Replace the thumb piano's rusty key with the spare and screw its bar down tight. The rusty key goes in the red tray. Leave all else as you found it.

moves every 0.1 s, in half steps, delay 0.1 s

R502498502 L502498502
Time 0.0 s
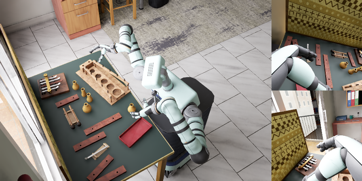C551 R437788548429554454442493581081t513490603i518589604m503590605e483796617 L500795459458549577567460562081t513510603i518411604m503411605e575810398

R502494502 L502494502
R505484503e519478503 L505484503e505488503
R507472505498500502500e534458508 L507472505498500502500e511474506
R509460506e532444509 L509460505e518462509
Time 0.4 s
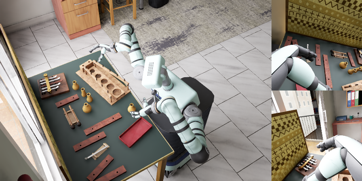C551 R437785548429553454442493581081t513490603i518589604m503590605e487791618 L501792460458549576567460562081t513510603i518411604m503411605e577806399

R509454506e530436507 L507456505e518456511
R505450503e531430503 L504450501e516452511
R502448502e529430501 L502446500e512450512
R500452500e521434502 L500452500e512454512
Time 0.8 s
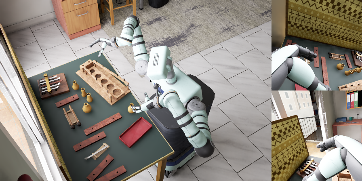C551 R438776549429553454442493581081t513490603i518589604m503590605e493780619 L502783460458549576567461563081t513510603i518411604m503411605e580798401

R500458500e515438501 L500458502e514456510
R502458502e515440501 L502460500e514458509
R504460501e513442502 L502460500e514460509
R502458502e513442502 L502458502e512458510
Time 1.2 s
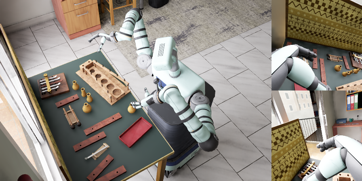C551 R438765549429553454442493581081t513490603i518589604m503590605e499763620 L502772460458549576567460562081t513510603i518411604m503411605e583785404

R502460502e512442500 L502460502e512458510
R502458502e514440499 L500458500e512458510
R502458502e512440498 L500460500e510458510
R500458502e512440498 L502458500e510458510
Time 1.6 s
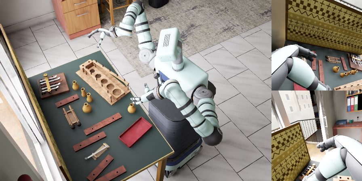C551 R438758549429553454442493581081t513490603i518589604m503590605e502753620 L502764460458549576567460562081t513510603i518411604m503411605e585778406

R500456500e514440497 L502458500e510456510
R502456500e513442495 L500458500e508456511
R502460500e511446496 L500460500e508460509
R500462500e511446496 L502460500e508460509
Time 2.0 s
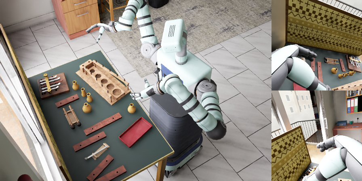C551 R438748549429553454442493581081t513490603i518589604m503590605e506737619 L501755460458549576567460562081t513510603i518411604m503411605e588766409

R500460500e511446496 L502460500e508460509
R502460502e509446496 L500462500e506460509
R502460502e511444494 L500460500e506458509
R500458500e513442493 L500458500e506456509
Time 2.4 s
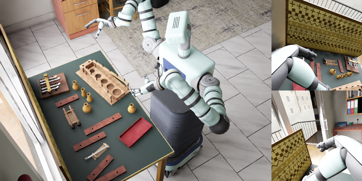C551 R437741548429553454442493581081t513490603i518589604m503590605e508729618 L501748460458549576567460562081t513510603i518411604m503411605e590759410

R500456500e512442491 L500458500e506458509
R500460500e509446492 L500460500e506458507
R500468500e503450495 L500468500e507462505
R500478500502500500500e497464497 L500478500502500500500e505474503
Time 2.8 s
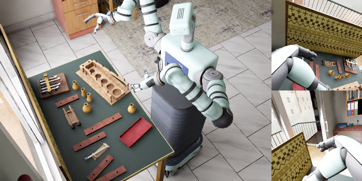C551 R437732548429553454442493581081t513490603i518589604m503590605e511713617 L501739460458549576567460562081t513510603i518411604m503411605e591748412

R500488500e497482497
R500496500500500498500 L500496498500500498500
hold
hold
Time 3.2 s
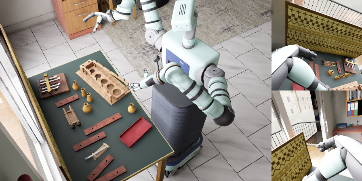C551 R436731548429554454442493581081t513490603i518589604m503590605e510711616 L500738459459549577567459562081t513510603i518411604m503411605e592746413

L505494503
hold
B499498503
B495493510
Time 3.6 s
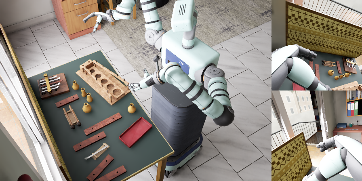C551 R437731547430554454442493581081t513490603i518589604m503590605e510711617 L501738459458549577567459562081t513510603i518411604m503411605e592746413

B490485521
B485476533
B481468544
B477461553
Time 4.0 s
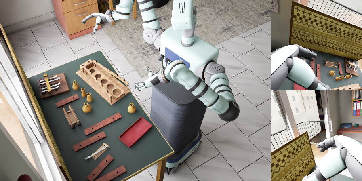C551 R435730545433554449436493576081t513490603i518589604m503590605e505711620 L506738462453549573562459567081t513510603i518411604m503411605e598746421

B474455561
B471451568
B469447573
B469444576
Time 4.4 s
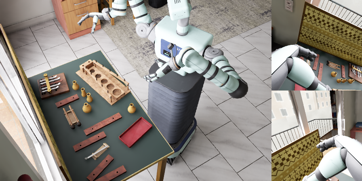C551 R432730542446554435421493560081t513490603i518589604m503590605e481711629 L519738476438549561546459579081t513510603i518411604m503411605e619746459

B468443577
B468444576
B469446574
B471448571
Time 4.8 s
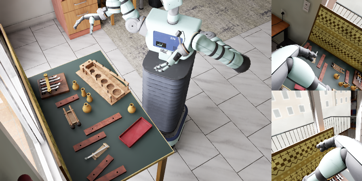C551 R428731537463554424409493540081t513490603i518589604m503590605e457711633 L528737494425549545526460588081t513510603i518411604m503411605e630746499

B473452565
B475458558
B479465549
B483471540
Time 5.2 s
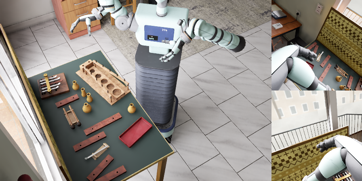C551 R426731533477554419403493523081t513490603i518589604m503590605e438711632 L532737508419549531510460591081t513510603i518411604m503411605e633746531

B487479529
B492488517
B497495507
hold
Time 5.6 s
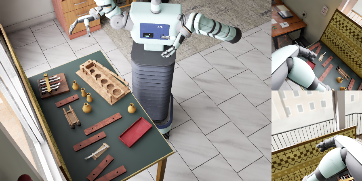C551 R426731531482554418402493517081t513490603i518589604m503590605e431711631 L533737513417549525504460591081t513510603i518411604m503411605e632746542

hold
hold
hold
hold
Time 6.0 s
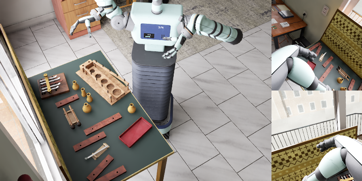C551 R427731529482554418402493517081t513490603i518589604m503590605e431711631 L535738511417549526504459591081t513510603i518411604m503411605e632746542

hold
hold
hold
hold
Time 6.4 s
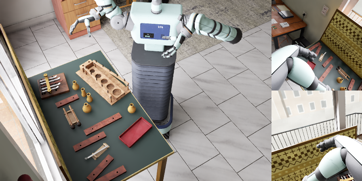C551 R426731530482554418402493517081t513490603i518589604m503590605e431711631 L534737512417549526504459591081t513510603i518411604m503411605e632746542

hold
R502500501499498497500
R503508495497496489500
R505518484495492478500e483510489
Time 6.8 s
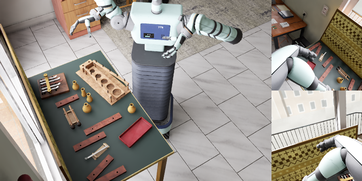C551 R427731529484554417401495516081t513490603i518589604m503590605e431711631 L534738512417549526504459591081t513510603i518411604m503411605e632746542

R508528472491488466500e477514488
R515536465488486455500e466522483
R521540459485484441500e454530478
R526540455482484427500e447540476
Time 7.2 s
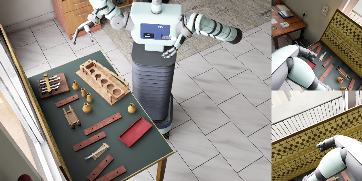C551 R431739521511547413405531505081t513490603i518589604m503590605e423716627 L534738512417549526504459591081t513510603i518411604m503411605e632746542

R530536453479486413500e443550474
R531528451477490398500e439562473
R525518449474494384500e438572475
R510504450472502369500e437584477
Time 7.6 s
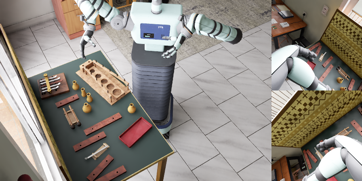C551 R438745509540510409452587488081t513490603i518589604m503590605e410729621 L534737512417549526504459591081t513510603i518411604m503411605e632746542

R485490453470510356500e440598479
R447482457470520344500e446608485
R402488464471528335500e451622491
R354508477471536328500e462628497
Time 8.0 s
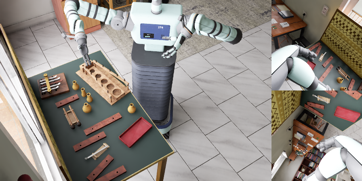C551 R426741499504458409555577467081t513490603i518589604m503590605e399751618 L534737512417549526504459591081t513510603i518411604m503411605e632746542

R308546493472546324500e474632507
R275598516470558323500e486636515
R266654549468568326500e501642522
R277708584465578334500e515640528
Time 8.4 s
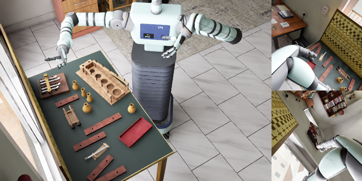C551 R383758500433481429574480436081t513490603i518589604m503590605e395773619 L534738512417549526504459591081t513510603i518411604m503411605e632746542

R316730608461586348500e528634523
R368696615452590373500e538626503
R410614609438590407500e542610482
R432534608427590440500e542590463
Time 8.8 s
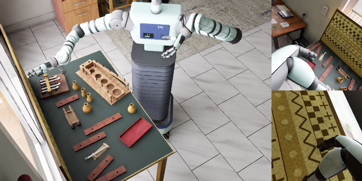C551 R344804527420555476463423447081t513490603i518589604m503590605e403807623 L534737512417549526504460591081t513510603i518411604m503411605e632746542

R444492616423592461500e541576450
R457484624424594474500e540564445
R477498630429592481500e541554443
R498514624439588488500e542546444
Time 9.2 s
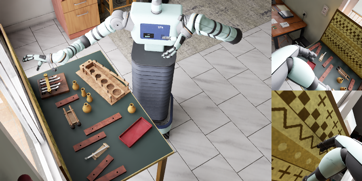C551 R334805554425566493435430529081t513490603i518589604m503590605e411821614 L534738512417549526504459591081t513510603i518411604m503411605e632746542

R515528616451584488500e540538445
R525548606460578484500e540534447
R527588593467564470500e541532457
R514626563474536451500e534526476
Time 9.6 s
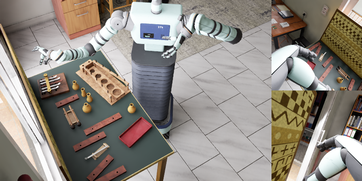C551 R338815575434574509456452576081t513490603i518589604m503590605e418827606 L534737512417549526504459591081t513510603i518411604m503411605e632746542

R502628530481506448500e519516496
R496602510483488459500
R496570502485486472500
R500544500488488481500
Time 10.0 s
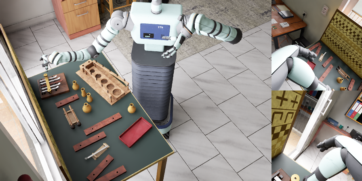C551 R339842581465594497445482582081t513490603i518589604m503590605e423832605 L534737512417549526504459591081t513510603i518411604m503411605e632746542

R503520499493492489500
R503504499
hold
hold
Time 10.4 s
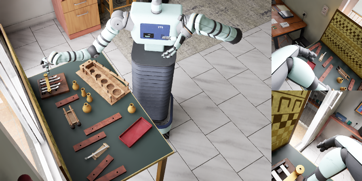C551 R339846580470595493442487580081t513490603i518589604m503590605e423832606 L534737512417549526504459591081t513510603i518411604m503411605e632746542

hold
hold
R502494504
R504492505
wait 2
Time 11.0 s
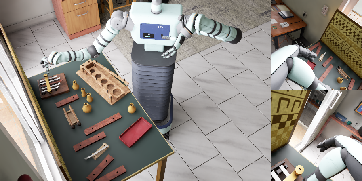C551 R339845580470595493442487580081t513490603i518589604m503590605e423832606 L534737512417549526504459591081t513510603i518411604m503411605e632746542

R495508504501504491500t500501500i500499500m500499500
R489522507502510482500t500506501i500494501m500493500
R487528506501510479500t500511501i500489501m500488500
R487528506501510479500t500515501i500486501m500488500
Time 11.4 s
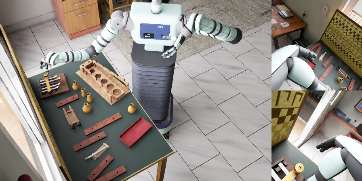C551 R337850581480598495445492583075t513495604i518583605m503583605e421829602 L534737512417549526504459591081t513510603i518411604m503411605e632746542

R487528509503510481500t500513500i500488500m500488500
R487526509502510482500t500512500i500489500m500488500
R489528507503510483500t500506500i500490500m500488500
R491528506502508485500t500512499m500496499
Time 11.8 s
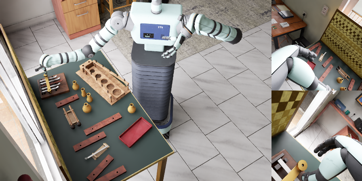C551 R335857583494600499451498587046t513510605i518568606m504568605e415822597 L534737512417549526504459591081t513510603i518411604m503411605e632746542

R494528506502506489500t500502500i500499500m500499500
R498528503502504494500t500505499i500495499m500497499
R499526502t501519496i500485497m500490499
R502522501t500502500i500498500m500499500
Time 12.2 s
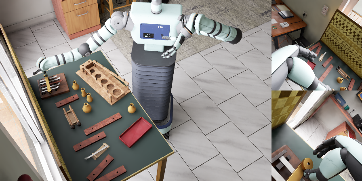C551 R334864583500600500454500589031t513519604i518560605m504563604e412817595 L534737512417549526504459591081t513510603i518411604m503411605e632746542

Rt500496501i500504501m500501501
R502502504t500491502i500509501
Rt500494501i500504500
Rt500498500
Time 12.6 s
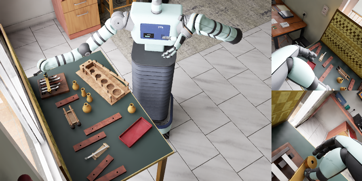C551 R334866583500600500454500589037t513515605i518564605m503564605e412817595 L534737512417549526504459591081t513510603i518411604m503411605e632746542

Rt500505500i500497500m500497500
R502496501t500507500i500495500m500495500
R500498500m500495500
R500498500t500505500i500495500m500495500
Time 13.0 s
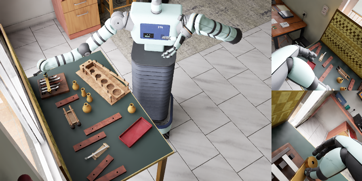C551 R333867583500600500454500589029t512519605i518560605m504560605e412817595 L534737512417549526504459591081t513510603i518411604m503411605e632746542

Rt500499500i500495500m500495500
Ri500495500m500495500
Ri500495500m500495500
Ri500495500m500495500
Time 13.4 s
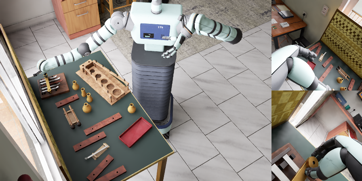C551 R333867583500600500454500589024t512518605i518555605m504554606e412817595 L534737512417549526504459591081t513510603i518411604m503411605e632746542

Ri500501500m500494500
Rt501511498i500495499m500498499
Rt502520495i499489496m500496497
Rt502523493i499486495m500494496
Rt502517495i499489496m500494497
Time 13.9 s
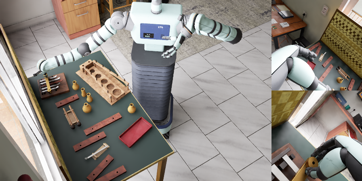C551 R333867583500600500454500589020t512521604i518554605m503553605e412817595 L534737512417549526504459591081t513510603i518411604m503411605e632746542

R503496502500492500500
R503496502500460500500e513536546
R502496501500434500500
R503496502498450499500t501518495i500488496
